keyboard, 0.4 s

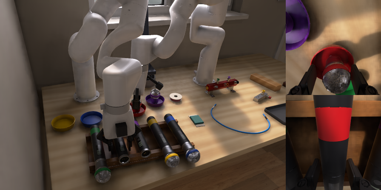R -58 542 554, 3 100 -4, 96 -2 29, 53. L -8 531 817, -4 99 -11, -2 -12 -99, 65. Camera 585, 2 52 85, 100 -4 0

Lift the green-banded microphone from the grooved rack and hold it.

R> z5 L> a1 s2 z6
